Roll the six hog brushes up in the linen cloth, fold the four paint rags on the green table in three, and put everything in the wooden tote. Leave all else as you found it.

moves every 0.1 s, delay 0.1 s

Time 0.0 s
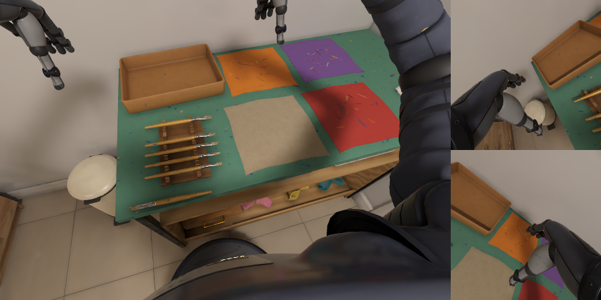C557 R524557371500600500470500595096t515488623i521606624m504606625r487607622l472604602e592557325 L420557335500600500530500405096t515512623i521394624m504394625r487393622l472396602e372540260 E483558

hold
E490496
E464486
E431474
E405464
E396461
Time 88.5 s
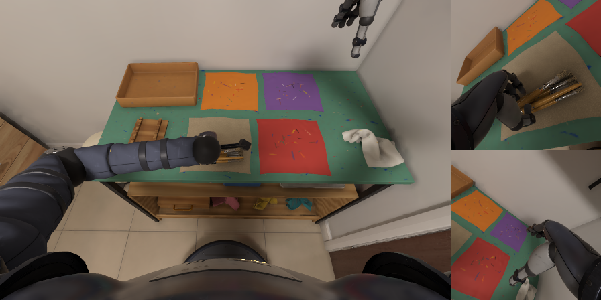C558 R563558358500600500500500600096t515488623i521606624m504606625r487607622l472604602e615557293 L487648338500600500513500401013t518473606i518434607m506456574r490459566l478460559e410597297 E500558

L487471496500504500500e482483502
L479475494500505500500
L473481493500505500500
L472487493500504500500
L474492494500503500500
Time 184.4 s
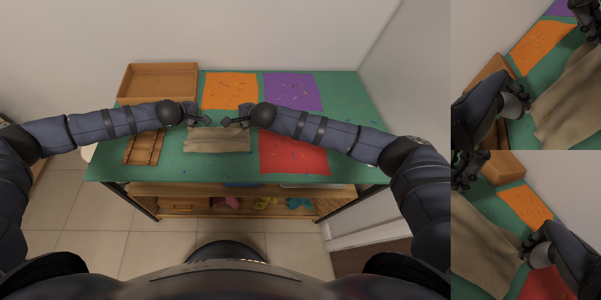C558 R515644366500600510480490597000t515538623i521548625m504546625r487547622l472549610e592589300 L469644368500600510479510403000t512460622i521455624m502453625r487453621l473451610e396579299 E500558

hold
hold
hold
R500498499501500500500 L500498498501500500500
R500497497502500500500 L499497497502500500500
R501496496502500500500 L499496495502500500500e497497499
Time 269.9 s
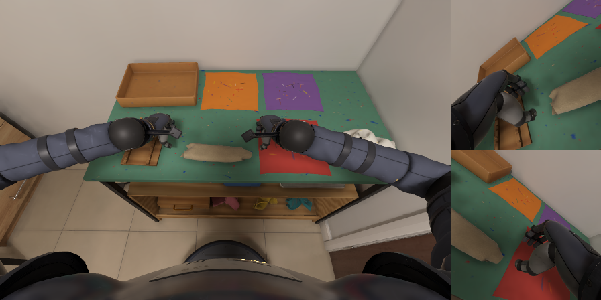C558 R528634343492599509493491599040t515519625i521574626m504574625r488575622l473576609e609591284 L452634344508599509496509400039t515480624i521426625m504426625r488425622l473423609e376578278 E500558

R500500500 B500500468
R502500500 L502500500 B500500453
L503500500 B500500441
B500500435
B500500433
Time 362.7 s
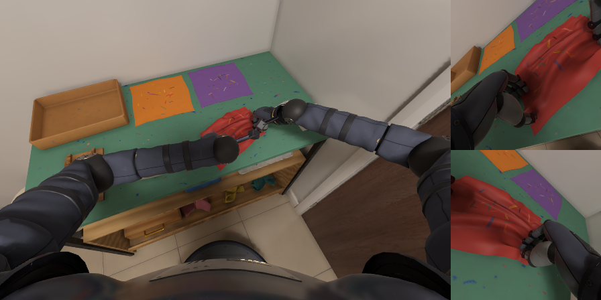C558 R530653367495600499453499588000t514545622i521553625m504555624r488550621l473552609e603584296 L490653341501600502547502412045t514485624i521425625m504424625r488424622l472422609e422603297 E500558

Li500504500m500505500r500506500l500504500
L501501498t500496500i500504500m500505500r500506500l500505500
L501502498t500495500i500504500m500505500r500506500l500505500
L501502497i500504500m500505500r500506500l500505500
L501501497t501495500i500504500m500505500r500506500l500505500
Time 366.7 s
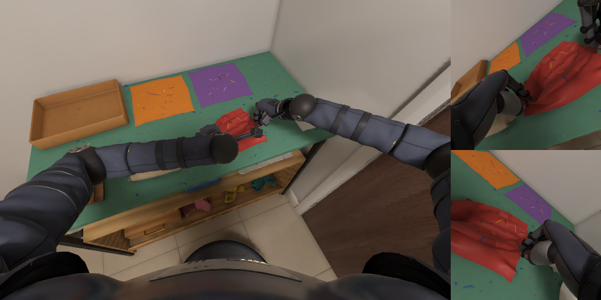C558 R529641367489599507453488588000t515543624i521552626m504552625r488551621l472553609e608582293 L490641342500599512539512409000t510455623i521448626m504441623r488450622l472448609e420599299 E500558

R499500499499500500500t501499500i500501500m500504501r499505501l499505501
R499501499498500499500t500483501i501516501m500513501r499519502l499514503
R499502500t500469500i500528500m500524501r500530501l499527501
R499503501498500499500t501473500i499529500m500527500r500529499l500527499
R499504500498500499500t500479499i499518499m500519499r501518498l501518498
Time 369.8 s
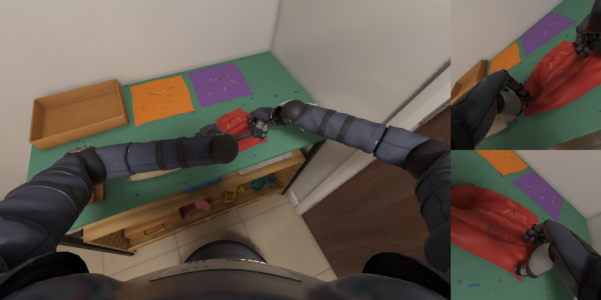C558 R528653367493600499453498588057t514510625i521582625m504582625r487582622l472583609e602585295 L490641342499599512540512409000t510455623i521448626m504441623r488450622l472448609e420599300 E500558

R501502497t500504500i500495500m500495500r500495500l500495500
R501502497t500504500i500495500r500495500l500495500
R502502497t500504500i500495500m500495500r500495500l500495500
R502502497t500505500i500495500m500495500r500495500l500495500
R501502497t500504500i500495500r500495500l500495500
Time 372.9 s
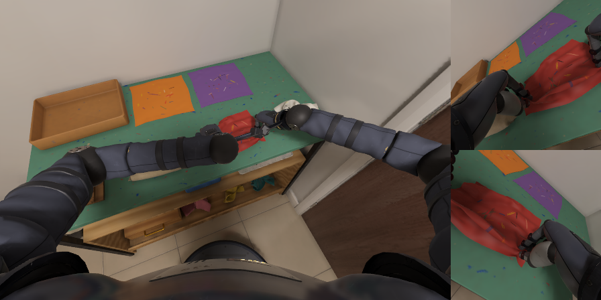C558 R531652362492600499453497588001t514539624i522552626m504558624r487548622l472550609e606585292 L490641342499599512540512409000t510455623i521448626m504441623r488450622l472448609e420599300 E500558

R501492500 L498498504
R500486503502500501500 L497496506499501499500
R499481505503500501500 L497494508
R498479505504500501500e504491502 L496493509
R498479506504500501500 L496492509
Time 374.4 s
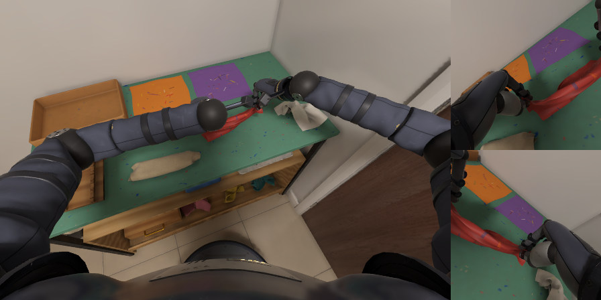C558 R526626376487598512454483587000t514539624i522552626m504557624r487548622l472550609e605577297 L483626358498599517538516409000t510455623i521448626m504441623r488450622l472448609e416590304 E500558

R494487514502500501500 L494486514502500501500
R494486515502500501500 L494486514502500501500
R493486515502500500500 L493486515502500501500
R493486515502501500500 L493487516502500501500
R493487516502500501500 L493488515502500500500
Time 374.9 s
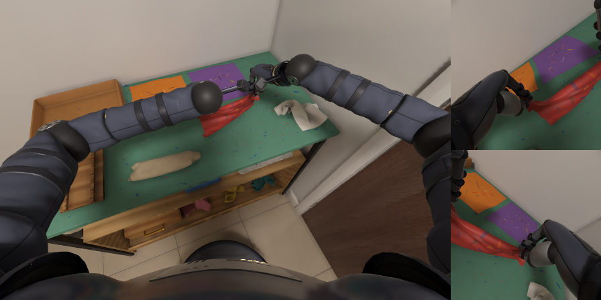C558 R522618384486598516454479586000t514539624i522552626m504557624r487548622l472550609e601574302 L479618366496598521538520410000t510455623i521448626m504441623r488450622l472448609e414586306 E500558

R494488516502500501500 L493488516502500500500
R493487516502500501500e490492509 L493488516502500501500
R493488516502500501500 L494488516502500501500
R494490515 L493489516e498489504
R494490515502500500500 L494490515502500500500
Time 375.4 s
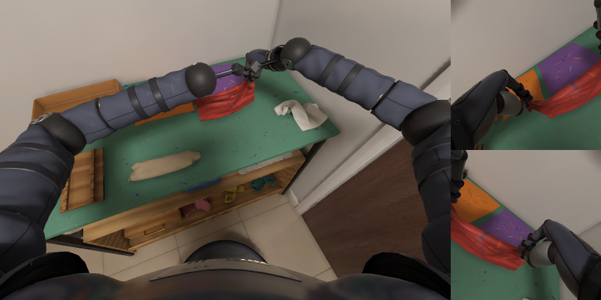C558 R518612393484597519454476586000t514539624i522552626m504557624r487548622l472550609e595571306 L476612375495597524538524410000t510455623i521448626m504441623r488450622l472448609e414582308 E500558

R494491513 L494492513
R495493511501500501500 L495493511501500500500
R497494509 L496494509501500501500
R497496507501500500500 L498495507
R498498504 L499497504
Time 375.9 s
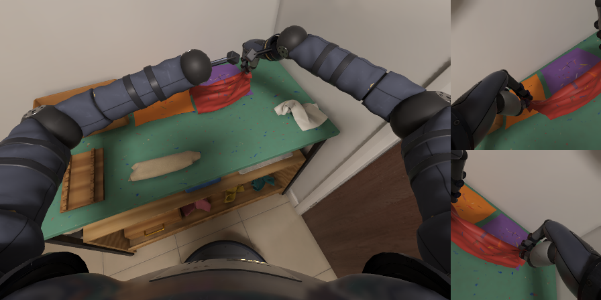C558 R516608399483596520454474585000t514539624i522552626m504557624r487548622l472550609e589569310 L473608381495597525538525411000t510455623i521448626m504441623r488450622l472448609e413578309 E500558

hold
hold
hold
hold
hold
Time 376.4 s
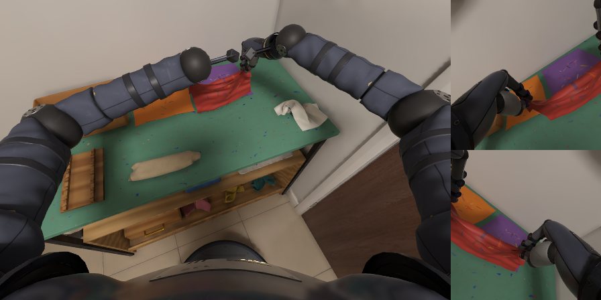C558 R515607401484596521454474585000t514539624i522552626m504557624r487548622l472550609e588569310 L472607383494596526538526411000t510455623i521448626m504441623r488450622l472448609e413577309 E500558

hold
hold
hold
hold
hold
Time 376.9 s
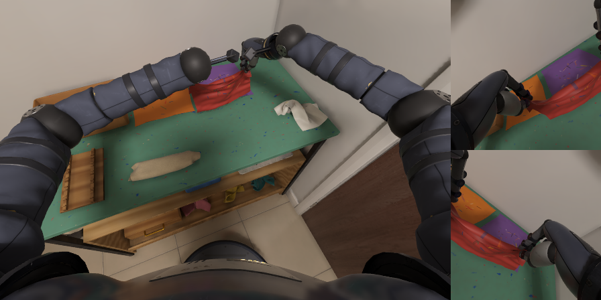C558 R515607401484596521454474585000t514539624i522552626m504557624r487548622l472550609e588569310 L472607383494596526538526411000t510455623i521448626m504441623r488450622l472448609e413578309 E500558

hold
hold
hold
hold
hold
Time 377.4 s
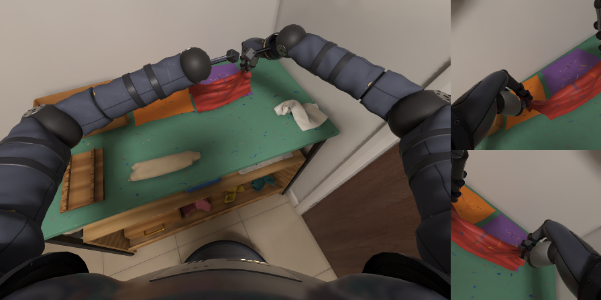C558 R515607401484596521454474585000t514539624i522552626m504557624r487548622l472550609e588569310 L472607383494596526538526411000t510455623i521448626m504441623r488450622l472448609e413578309 E500558

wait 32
R499501503 L498501502
R498503507 L496503506
R496505509 L495506508
R497508508 L495508508
R498511505 L497511505
R500513501 L500513500
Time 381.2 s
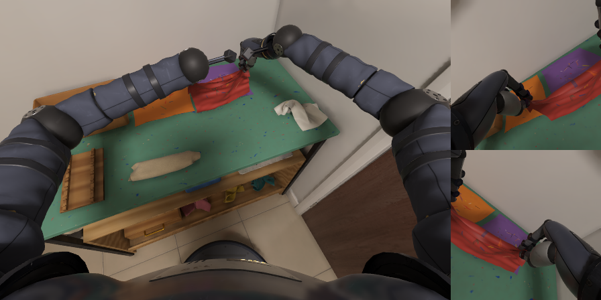C558 R514610404484596521454474585000t514539624i522552626m504557624r487548622l472550609e585570312 L471610386495597526538526411000t510455623i521448626m504441623r488450622l472448609e413578309 E500558

R501514497499500500500 L502514497500500499500
R502513496 L502513496499500499500
R502513496499500499500 L501513495
R502514495 L502514494499500500500
R503513493499500500500 L503513494499500499500e499503498
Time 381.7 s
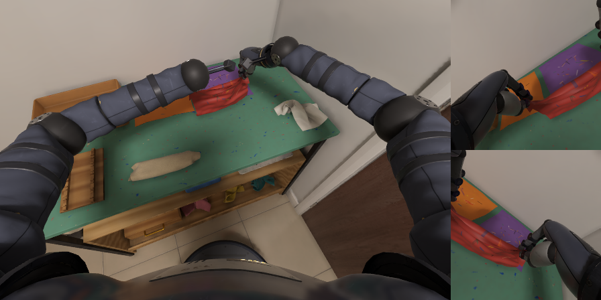C558 R514617403484597520454475585000t514539624i522552626m504557624r487548622l472550609e584573311 L471617385495597525538525411000t510455623i521448626m504441623r488450622l472448609e413582308 E500558

R504511492498500500500 L503511493499500499500
R504511491 L503510492498500500500
R503511491499500499500e506501497 L504511491498500500500
R503510491499500499500 L504511490
R504509491 L504510490499500499500
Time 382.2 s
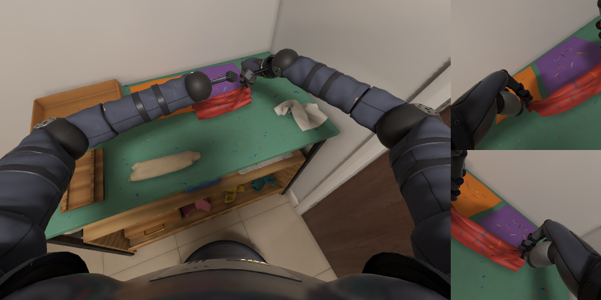C558 R516624399485597517454478586000t514539624i522552626m504557624r487548622l472550609e587576309 L473624380496598522538522410000t510455623i521448626m504441623r488450622l472448609e414584306 E500558

R504510490498500500500 L504510490498500499500
R504510490498500499500 L504510490
R504510490498500499500 L504510490498500499500
R504509490498500499500 L504509490
R504509490498500499500 L504509490498500499500
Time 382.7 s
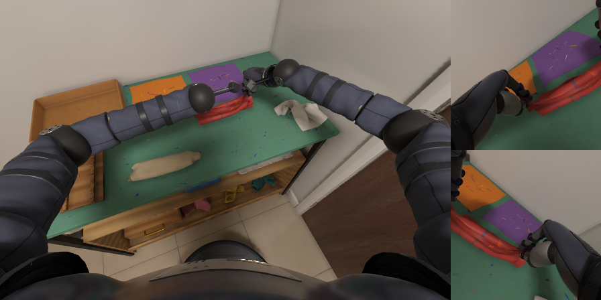C558 R518629394486598515454480586000t514539624i522552626m504557624r487548622l472550609e590578307 L475629375497598520538519410000t510455623i521448626m504441623r488450622l472448609e414588305 E500558

R504510490498500499500 L504509490498500499500
R505510490498500499500 L504509490498500499500
R504508489498500499500 L504509490498500500500
R504507490498500499500 L504508490498500500500
R504507490497500500500 L504507490498500499500
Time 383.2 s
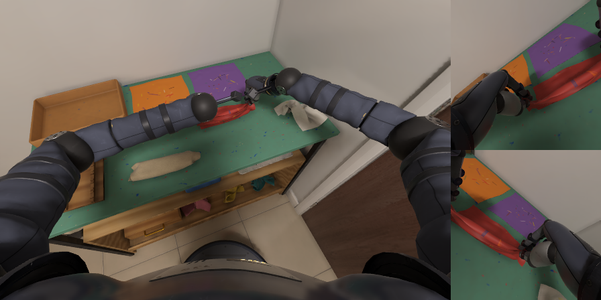C558 R521635387488599511454485587000t514539624i522552626m504557624r487548622l472550609e594580304 L477635369499599516539515409000t510455623i521448626m504441623r488450622l472448609e414591303 E500558

R504507491498500500500 L504506491498500499500
R503506493498500499500 L503505493498500499500
R502504494 L502504494e499499500
R502502495 L501503495499500499500
hold
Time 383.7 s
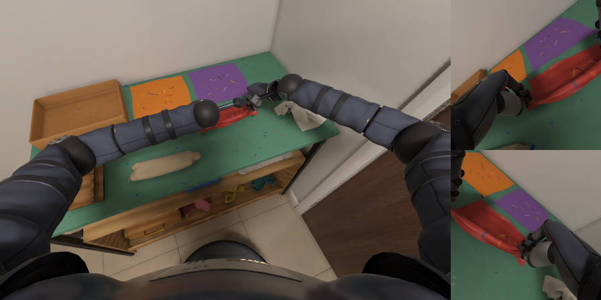C558 R523638383489599507453488588000t514539624i522552626m504557624r487548622l472550609e596581302 L479638364500599512539511408000t510455623i521448626m504441623r488450622l472448609e415593302 E500558

L501501499
hold
hold
hold
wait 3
R500501498499500500500 L501500497
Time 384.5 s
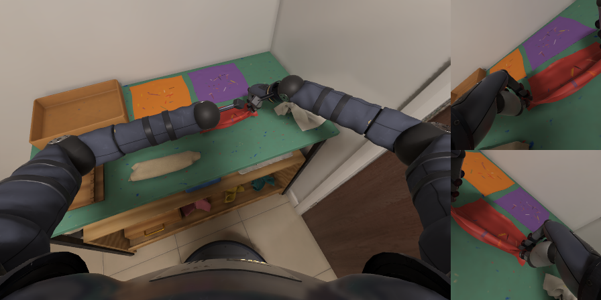C558 R523639382489599507453489588000t514539624i522552626m504557624r487548622l472550609e596581302 L480639364501599512539510408000t510455623i521448626m504441623r488450622l472448609e415593302 E500558

R501501496 L502499494499500500500
R503501494499500499500 L503499491
R503501493499500499500 L505499489499500500500
R503501492498500499500 L505499488498500499500
R504501493 L505499488
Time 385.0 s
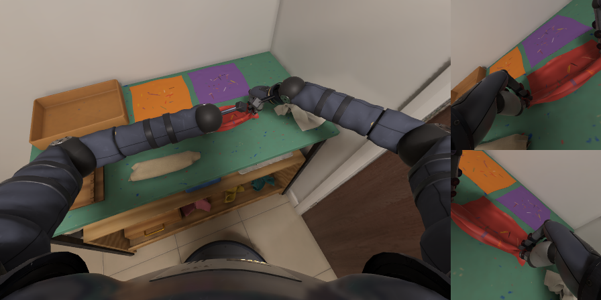C558 R524639380490599505453491588000t514539624i522552626m504557624r487548622l472550609e598581301 L482639360501599510539509408000t510455623i521448626m504441623r488450622l472448609e415594302 E500558

R504500493499500500500 L505499488
R503500493499500500500 L505500489499500500500
R502500494499500499500 L504499490498500500500
R502501495499500499500 L503499492
R502501496499500500500 L503500494499500499500
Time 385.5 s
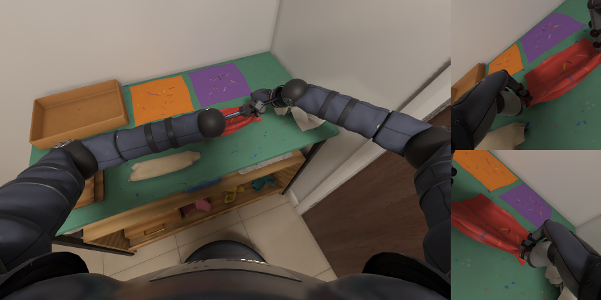C558 R526640376492600503453493588000t514539624i522552626m504557624r487548622l472550609e600581299 L484638354502600508539506408000t510455623i521448626m504441623r488450622l472448609e416595301 E500558

R501500497499500500500 L503500495
L501499497
hold
R500500500
L500500500
hold
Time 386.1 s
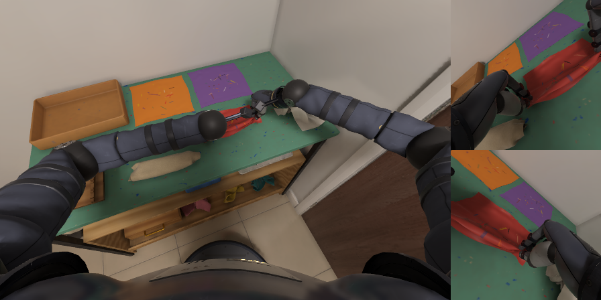C558 R526640375492600502453494588000t514539624i522552626m504557624r487548622l472550609e601581299 L485638352503600507539505408000t510455623i521448626m504441623r488450622l472448609e416596300 E500558

R500500501 L499499503
R499500502499500500500 L497498506499500500500
R498500504 L496498509
R497500506499500499500 L496498511499500499500e497494504
R497500506499500499500e494496507 L495498511499500499500
R497500506498500499500 L494499511498500499500
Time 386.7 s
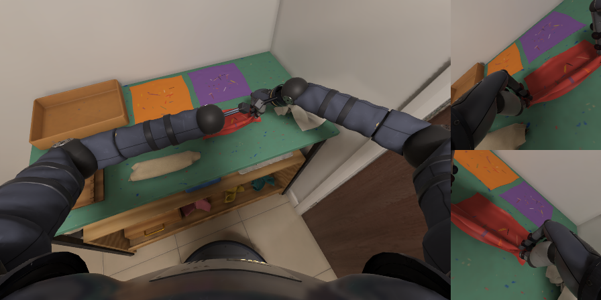C558 R526640376492600501453495588000t514539624i522552626m504557624r487548622l472550609e599580300 L484637355503600506539504408000t510455623i521448626m504441623r488450622l472448609e415594302 E500558

R497500507498500499500 L494499512498500499500
R497501507498500499500 L495500512498500499500
R497501507498500499500 L495500512498500499500
R497501508497500499500 L495501512498500499500
R496503509497500499500 L495503512497500499500
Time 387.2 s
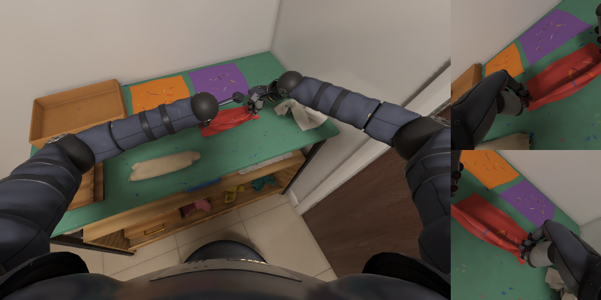C558 R524640380494600497453500588000t514539624i522552626m504557624r487548622l472550609e595579304 L481637362505600501539499408000t510455623i521448626m504441623r488450622l472448609e415592303 E500558

R496504509497500498500 L495504512497500499500
R497504508497500498500 L495505512497500498500
R497504508496500499500 L495505511496500498500
R497504509496500499500 L495506510496500498500
R496505509497500498500 L496506510497500498500
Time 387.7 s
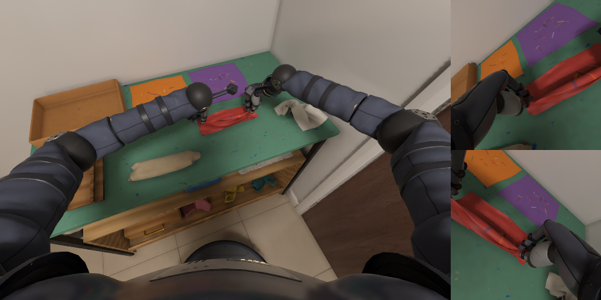C558 R522642385496599490453507588000t514539624i522552626m504557623r487548622l472550609e587578308 L478639368508600495539492408000t510455623i521448626m504441623r488450622l472448609e415591303 E500558

R496506508497500498500 L496507510497500499500
R497506507496500498500 L496508510496500499500
R497505508496500498500 L496508510496500498500
R497506508496500498500 L496508509496500498500
R496506507496500498500 L496509509496500498500
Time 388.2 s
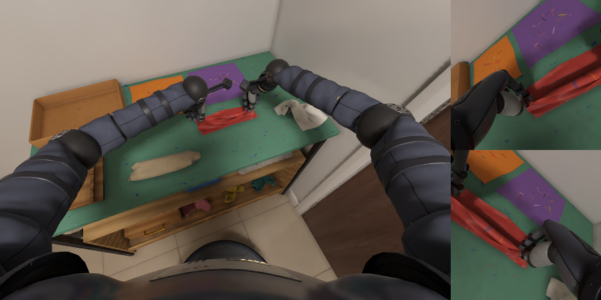C558 R521645389499599483453514587000t514539624i522552626m504557623r487548622l472550609e577578312 L476643373511599488538485409000t510455623i521448626m504441623r488450622l472448609e417591304 E500558

R496506507497500498500 L496509509497500498500
R497506508497500498500 L496508508497500499500
R498506507497500498500 L496508508497500499500e506496504
R498505506497500499500 L497507507497500499500
R498505505497500499500 L497506506497500499500
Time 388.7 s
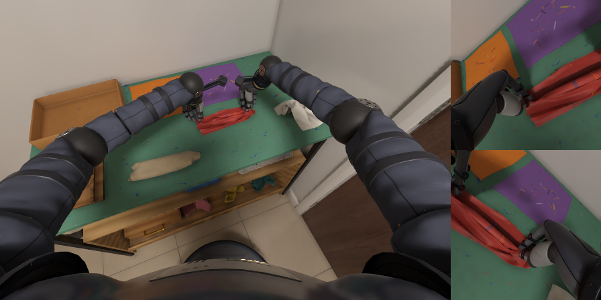C558 R519649393503597476454523586000t514539624i522552626m504557623r487548622l472550609e563578315 L474648378514597480538476410000t510455623i521448626m504441623r488450622l472448609e421590306 E500558

R498504504 L498505505498499499500
R498503503499500499500 L498504504499499499500
hold
hold
hold
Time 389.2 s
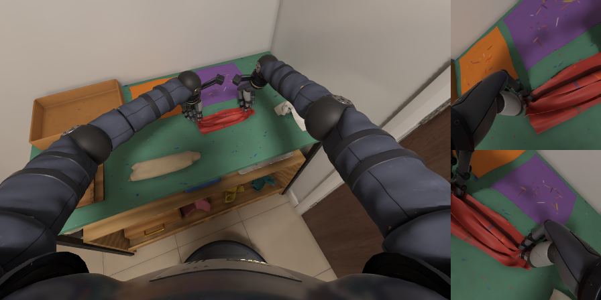C558 R518651395504596472454527585000t514539624i522552626m504557623r487548622l472550609e551577315 L473651381516596477538473412000t510455622i521447626m504441623r488450622l472448609e423590307 E500558

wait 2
L500500500
hold
Rt505530486i497479491r500501500l500501500 Lt508474487i499519491r500499500l500499500
Rt503517493i498492497m501500500r500507500l499505500 Lt507488494i500507497m500501500r499494500l499494500
Rt501498499i499506499m500507502r500517502l499512500 Lt505508500i500494499m500495501r499486501l499488500
Rt501489500i500514500m500510502r500517500l500514500 Lt505518502i501487499m500493502r500483501l501489500
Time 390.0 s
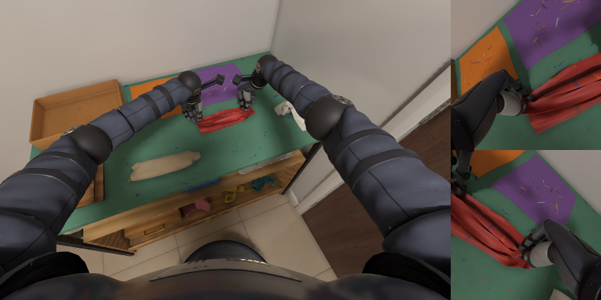C558 R518651395504596472454526585000t514539624i521552626m504557623r487550622l472551609e551577315 L473651381516596477538473411000t510454622i520447626m504441624r488448622l472446609e423590307 E500558

Rt501487500i500515499m499509501 Lt505520502m500493501r501489499l500491500
Rt501487501i500512499l500507500 Lt503516502i500489500m500496501r501495499l501493500
Rt500495500i500504499m500501500l501505500 Lt501505501i500496500
Rt500499500 Li500499500
Rt500501500i500499500 Lt499498500
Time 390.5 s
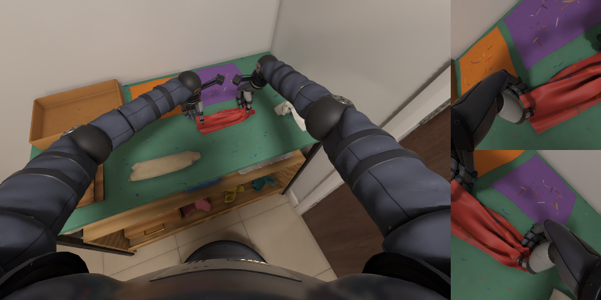C558 R518651395504596472454526585026t515526624i521568625m504567625r487567622l472567609e551577315 L473651381516596477538473411027t516475624i521433625m504433625r488433622l472432610e423590307 E500558

hold
hold
R499499502502500501500 L499500502501501501500
R498499505504500502500 L498499505503501502500
R497499507506500503500 L497498507505500502500
R496499509507500503500 L497498508506500502500
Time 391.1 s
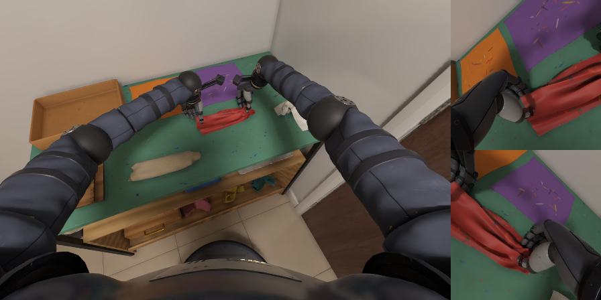C558 R518651396503597475454523586025t515527624i521567625m504566625r487567622l473568609e553577315 L472651382514597479537475411024t515473624i521433625m504433625r488433622l473431610e423590307 E500558

R496499510507500503500 L496499509506500503500
R495499510507500503500 L495500510506500503500
R496500510506500503500 L495500510506500502500
R496500511506500502500 L496500510505500502500
R495500511507500502500 L496500509506499503500
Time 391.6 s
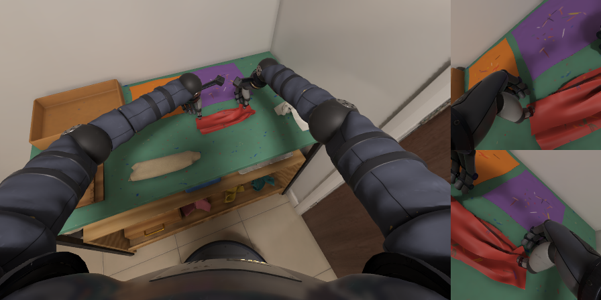C558 R515650401498599487453511588025t515527624i521567625m504566625r487567622l473568609e553579315 L470651387510599489538486409024t515473624i521433625m504433625r488433622l473431610e423590307 E500558

R495499510507500503500 L496498509507500503500
R498495508507501503500 L497495507507500503500
R498491505507500503500 L498491505507500503500
R500489503506500502500 L500489502507500502500
R499488502505500502500 L500488501506500502500
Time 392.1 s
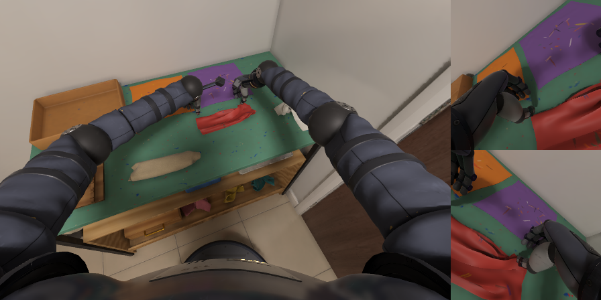C558 R513648407493600501453496588025t515527624i521567625m504566625r487567622l473568609e555580314 L468648392504600502539500408024t515473624i521433625m504433625r488433622l473431610e423590307 E500558

R499487501504500502500 L499488500505500502500
R500488499504500502500e521496499 L500487499505500502500e494495501
R501487499504500502500 L501487498505500502500
R501487498504500502500 L501488498505500502500
R500488498504500502500 L501489497504500502500
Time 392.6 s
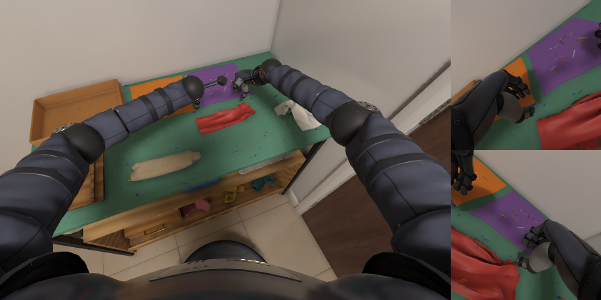C558 R513642408489599509453487588025t515527624i521567625m504566625r487567622l473568609e566579314 L468641393500599513539512409024t515473624i521433625m504433625r488433622l473431610e419588307 E500558

R501489497503500502500 L501488496503500502500
R501489497502500501500 L502488496503500501500
R501490496502500501500 L502490496503500501500
R502491496502500501500 L501492496
R502493497 L502493496501500501500
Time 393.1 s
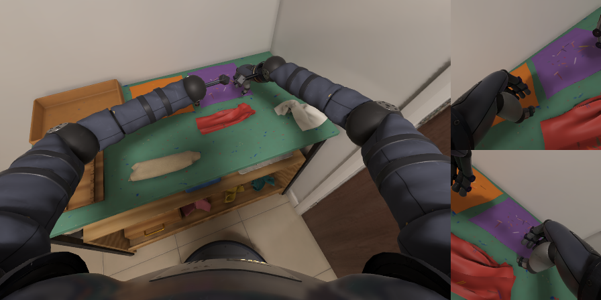C558 R513635407486598515454480587025t515527624i521567625m504566625r487567622l473568609e574578313 L468635391498598520538519410024t515473624i521433625m504433625r488433622l473431610e417588306 E500558

R501494498 L502494496
R500496498501500500500 L501496497
R500497499
L500499499
hold
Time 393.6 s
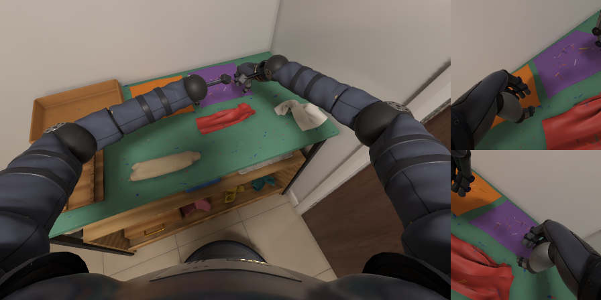C558 R514633405486598517454479586025t515527624i521567625m504566625r487567622l473568609e577578312 L469633389497598521538520410024t515473624i521433625m504433625r488433622l473431610e416587306 E500558

hold
R501500498496500499500t500495500i500505500m500505500r500505500l500506500 L502500497497500498500t500504500i500496500m500496500r500496500l500496500
R501500497492500498500t500490500i500510500m500511500r500510500l500511500 L504500493494500496500t500510500i500490500m500490500r500490500l500490500
R501501496490500497500m500510500r500510500 L505500490491500494500t500510500
R500502494488500496500 L506502488489500493500
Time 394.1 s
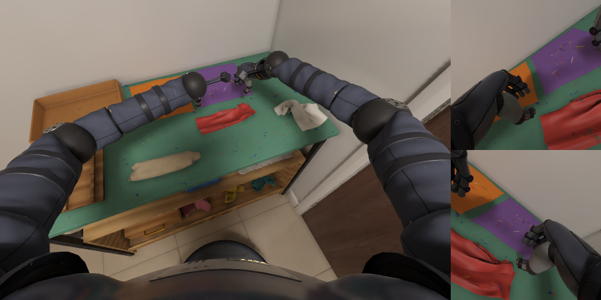C558 R514633404488599509454486588037t515521624i521573625m504573625r487573622l473576610e575576313 L470633387501599514539513409036t515479624i521427625m504427626r488427622l472425610e416587306 E500558

R500503494486501496500 L507504487488500493500
R501504494486501496500 L508505486488500493500e500498501
R502507493487500496500 L508507485488500493500
R502509493488500496500 L507508486489500493500
R502510493489501497500 L507510486490500494500
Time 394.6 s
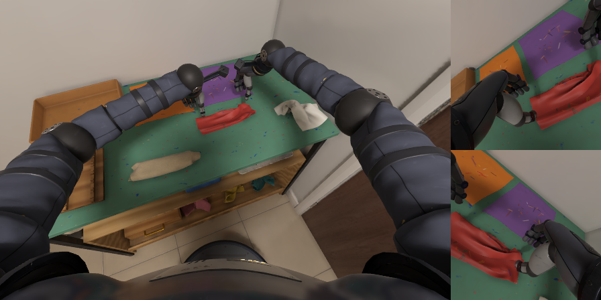C558 R515636400495599484455512588045t515517624i521577625m504577625r487577622l473579609e565573316 L475636378514599492539487409045t515483624i521423625m504423625r488423622l473421610e416587306 E500558

R502511492492501498500 L507512486492500495500
R502513492495500498500 L506514486495500497500
R503515493 L506514487
R503515495 L504515490
R502515496 L503515493
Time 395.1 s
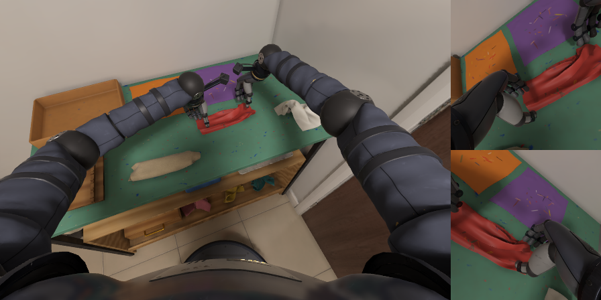C558 R516643395498596473456523587045t515517624i521577625m504577625r487577622l473579609e559574316 L479643371520596482538476411045t515483624i521423625m504423625r488423622l473421610e416591304 E500558

R501513498 L502513496
R501512498 L501511498
R500509499 L500509499
R500506500 L500507499
R500503500 L500504500
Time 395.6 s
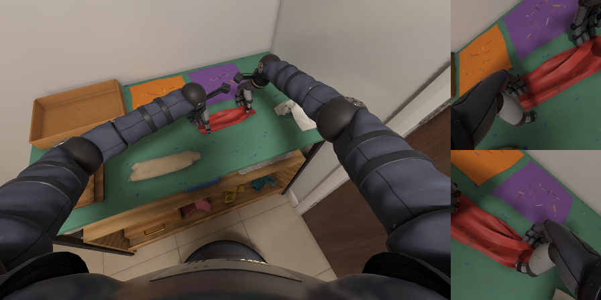C558 R517649394498596473456523587045t515517624i521577625m504577625r487577622l473579609e558578315 L479649369520596483538476411045t515483624i521423625m504423625r488423622l473421610e417594302 E500558

hold
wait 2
L500500500
R500501499 L500501499
R501501497 L500501498
R502501495 L501501496
